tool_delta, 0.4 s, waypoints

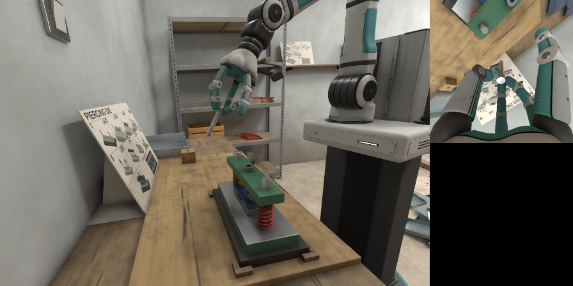R 15 41 510, -49 85 -20, -85 -51 -9, 13, tips 0 -14 146, 89 -29 145, 8 11 145, -8 12 146, -95 -31 143. Base. Camera 1112, -1 26 97, 100 6 0

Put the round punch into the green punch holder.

R599463510555488500488t500511494i500500500m495494496r505490494l495498496 B500500500
